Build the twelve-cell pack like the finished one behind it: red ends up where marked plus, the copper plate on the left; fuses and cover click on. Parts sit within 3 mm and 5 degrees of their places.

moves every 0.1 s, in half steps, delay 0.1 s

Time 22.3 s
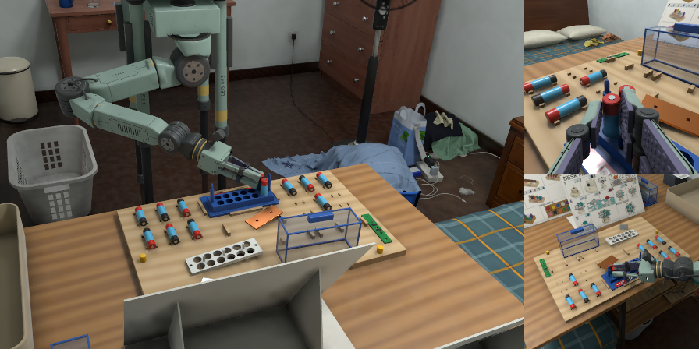C531 R502689553591525467465500406021e367666615

hold
hold
R486488508506502506500
R468470517511506512500
R471464524518510521500e485444519
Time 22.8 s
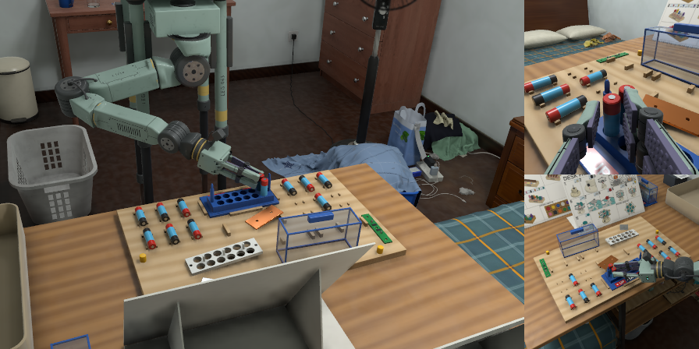C531 R501688553590526466465501406023e366665616

R488466526527514529500e502442489
R506472520532518535500
R524480518538520538500
R540486516538522541500
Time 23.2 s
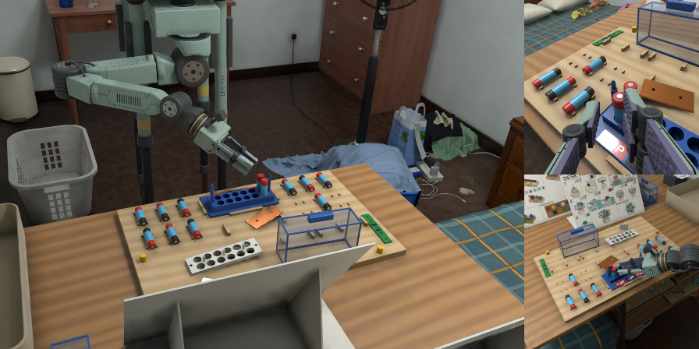C531 R498681558579550465454510412024e366650615

R554492513538522541500
R559496511538522541500
R566500508538522541500e637432400
R567506507536522540500e642488398
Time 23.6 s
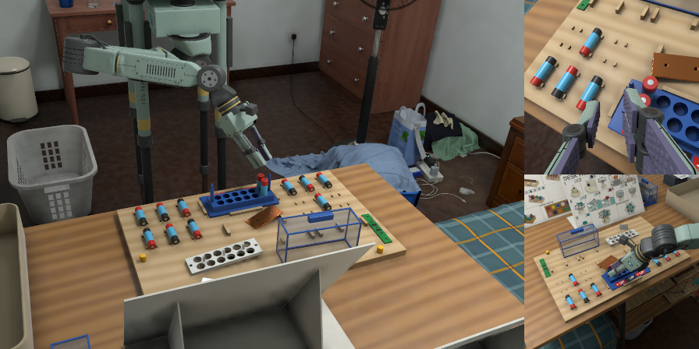C531 R508679561553580473436517425024e387624593

R571512507538522541500e652498409
R572516506538522541500e656500429
R574518502536520540500e660518442
R574526502536520540500e660526457
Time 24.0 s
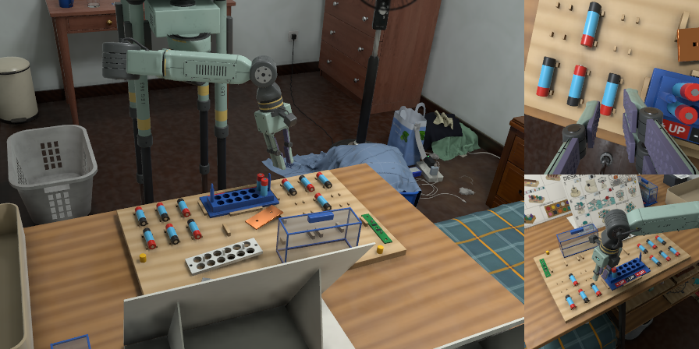C531 R523681562523597492420514441024e419622575

R568532501535520539500e650522477
R557534500529518533500e631520491
R543536499522514526500e600518499
R525532497512508515500e558516501
